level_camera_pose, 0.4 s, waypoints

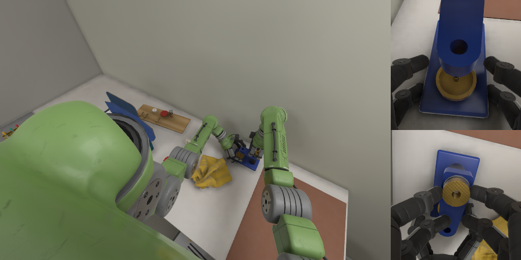R 295 678 398, 0 100 -1, -33 0 -94, 26, tips 18 -20 147, 18 22 147, -18 14 145, -18 -14 144. L 249 766 431, 69 62 -37, -47 0 -88, 59, tips 18 38 147, 18 -37 146, -18 -44 147, -18 43 147. Base. Head 39 51. Camera 1654, 0 78 62, 100 0 0
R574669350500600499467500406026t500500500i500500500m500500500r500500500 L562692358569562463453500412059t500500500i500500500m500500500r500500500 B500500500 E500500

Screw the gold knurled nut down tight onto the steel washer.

R576669352500600500406500467010t500512496i500483495m500492497r500508497 Lm500543488r500458488
